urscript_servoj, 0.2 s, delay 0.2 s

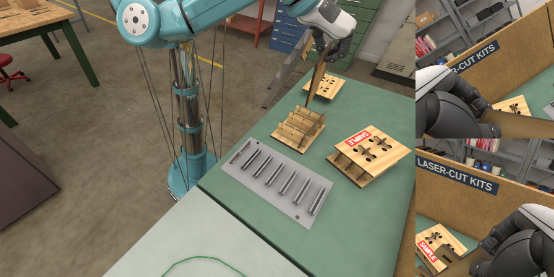R joints 38 11 -39 92 26 -69 51, 528 -10 1358, 0 47 -88, 100 2 1, 0, tips 15 39 124, 21 54 125, 3 55 125. L joints 6 48 0 126 51 -73 30, 418 279 1404, 8 -29 -95, -99 7 -11, 0, tips 16 -38 124, 21 -54 125, 3 -52 124. Torso joints 752. Base. Camera 631 -551 1587, -45 49 -74, 75 66 -2
servoj([0.6561, 0.1983, -0.6728, 1.6089, 0.4548, -1.2093, 0.8854]) # right
rq_move(254) # right
set_thumb([0.015, 0.039, 0.124]) # right
set_index([0.021, 0.054, 0.125]) # right
set_middle([0.003, 0.055, 0.125]) # right
servoj([0.1051, 0.8392, -0.0058, 2.2043, 0.8934, -1.2733, 0.5305]) # left
rq_move(254) # left
set_thumb([0.016, -0.038, 0.124]) # left
set_index([0.021, -0.054, 0.125]) # left
set_middle([0.003, -0.052, 0.124]) # left
set_torso([0.752])
set_base([0.000, 0.000, 0.0000])

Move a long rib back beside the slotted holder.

servoj([0.6571, 0.1933, -0.6765, 1.6100, 0.4481, -1.2128, 0.8901]) # right
rq_move(255) # right
set_thumb([0.016, 0.060, 0.115]) # right
set_index([0.020, 0.040, 0.119]) # right
set_middle([0.005, 0.048, 0.122]) # right
servoj([0.0976, 0.8426, 0.0039, 2.2006, 0.9024, -1.2671, 0.5237]) # left
set_thumb([0.017, -0.057, 0.117]) # left
set_index([0.020, -0.043, 0.121]) # left
set_middle([0.004, -0.045, 0.121]) # left
set_base([0.007, -0.054, 0.0026])
